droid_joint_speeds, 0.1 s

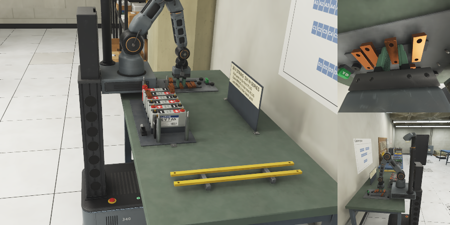R joints -3 28 140 0 12 93, 342 15 30, 0 0 -100, -100 1 0, 22. Torso joints 579. Base. Camera -141 -1825 739, 20 88 -42, 98 -21 4

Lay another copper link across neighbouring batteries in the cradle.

[0.00, -0.08, 0.02, 0.00, 0.05, 0.00, 1.00, 0.000, 0.000, 0.000, 0.00]
